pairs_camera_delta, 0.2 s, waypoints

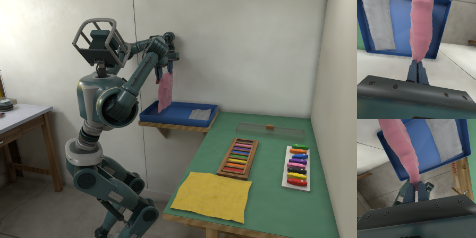R -109 -236 1698, 8 87 48, 89 15 -42, 8. L -53 -297 1860, 2 93 36, -91 -14 40, 3. Base. Camera 658, -3 -93 -36

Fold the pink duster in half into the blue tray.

R: position x=+1 y=+10 z=+12 rotation rx=+0.2 ry=-0.2 rz=+0.0 grip=-3 | L: position x=+1 y=+11 z=+13 rotation rx=+0.1 ry=-0.1 rz=-0.3 grip=+3 | base forward=+0 left=+0 turn_left=+0.0
